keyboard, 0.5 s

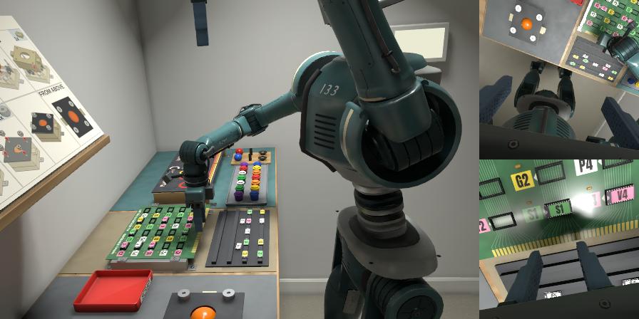R -147 553 1031, -1 100 0, 7 0 100, 43. L -74 44 827, 0 100 0, -7 0 100, 110. Base. Camera 1482, -2 34 94, 100 7 0

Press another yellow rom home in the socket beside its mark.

R> d94 f7 s73
